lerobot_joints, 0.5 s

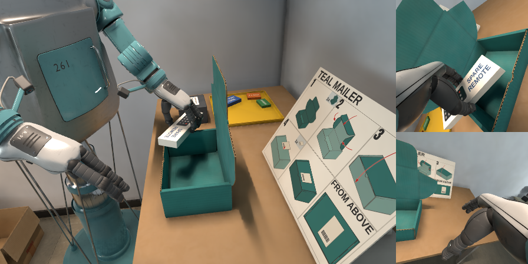R joints -1 62 9 132 54 -66 52, 431 -314 232, 14 35 -92, 98 -17 8, 96, tips 15 -12 123, 21 106 124, 4 106 125. L joints 36 4 -54 113 -7 -110 45, 428 29 140, 0 15 -99, -100 3 1, 49, tips 15 -13 125, 21 -77 126, 4 -77 126. Torso joints 354. Base. Camera 730 -556 512, -34 78 -52, 93 35 -9
{"right_j1.pos": -0.7, "right_j2.pos": 61.8, "right_j3.pos": 9.0, "right_j4.pos": 132.4, "right_j5.pos": 53.6, "right_j6.pos": -66.4, "right_j7.pos": 52.1, "right_grip.pos": 100, "right_thumb_x.pos": 15.1, "right_thumb_y.pos": -12.1, "right_thumb_z.pos": 123.1, "right_index_x.pos": 21.2, "right_index_y.pos": 105.7, "right_index_z.pos": 124.2, "right_middle_x.pos": 4.1, "right_middle_y.pos": 106.4, "right_middle_z.pos": 125.3, "left_j1.pos": 35.6, "left_j2.pos": 4.4, "left_j3.pos": -54.0, "left_j4.pos": 112.6, "left_j5.pos": -6.8, "left_j6.pos": -109.7, "left_j7.pos": 45.4, "left_grip.pos": 51, "left_thumb_x.pos": 15.0, "left_thumb_y.pos": -12.6, "left_thumb_z.pos": 124.5, "left_index_x.pos": 20.7, "left_index_y.pos": -77.0, "left_index_z.pos": 125.6, "left_middle_x.pos": 3.9, "left_middle_y.pos": -77.1, "left_middle_z.pos": 125.6, "t1.pos": 354.0, "forward.pos": 0.0, "left.pos": 0.0, "turn_left.pos": 0.0}

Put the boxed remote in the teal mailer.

{"right_j1.pos": -0.9, "right_j2.pos": 61.8, "right_j3.pos": 9.3, "right_j4.pos": 132.4, "right_j5.pos": 53.7, "right_j6.pos": -66.3, "right_j7.pos": 52.1, "right_grip.pos": 100, "right_thumb_x.pos": 15.0, "right_thumb_y.pos": -12.0, "right_thumb_z.pos": 123.1, "right_index_x.pos": 21.2, "right_index_y.pos": 105.6, "right_index_z.pos": 124.3, "right_middle_x.pos": 4.0, "right_middle_y.pos": 106.3, "right_middle_z.pos": 125.3, "left_j1.pos": 46.5, "left_j2.pos": -10.2, "left_j3.pos": -59.4, "left_j4.pos": 82.1, "left_j5.pos": -10.8, "left_j6.pos": -110.7, "left_j7.pos": 65.7, "left_grip.pos": 36, "left_thumb_x.pos": 14.1, "left_thumb_y.pos": -29.6, "left_thumb_z.pos": 122.5, "left_index_x.pos": 21.2, "left_index_y.pos": -66.7, "left_index_z.pos": 124.5, "left_middle_x.pos": 4.1, "left_middle_y.pos": -70.2, "left_middle_z.pos": 124.2, "t1.pos": 353.5, "forward.pos": -0.1, "left.pos": 0.0, "turn_left.pos": 0.0}
